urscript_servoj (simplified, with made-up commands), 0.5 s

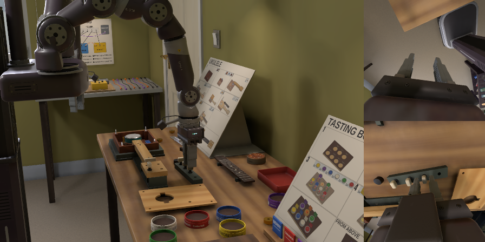R joints 4 56 34 77 0 13 -8, 443 -213 55, 0 0 -100, 8 -100 0, 26. L joints 73 40 28 126 0 -14 74, 128 409 137, 0 0 -100, -54 -84 0, 50. Torso joints 859. Base. Camera 40 -1588 549, 26 94 -24, 96 -27 -3
right: servoj([0.0644, 0.9854, 0.5862, 1.3508, 0.0009, 0.2233, -0.1445])
right: rq_move(185)
left: servoj([1.2730, 0.6976, 0.4873, 2.2074, 0.0039, -0.2523, 1.3002])
left: rq_move(118)
set_torso([0.859])
set_base([0.000, 0.000, 0.0000])

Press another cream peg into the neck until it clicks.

right: servoj([0.0643, 1.0312, 0.5845, 1.3163, -0.0001, 0.2110, -0.1445])
set_base([0.000, 0.000, -0.0001])
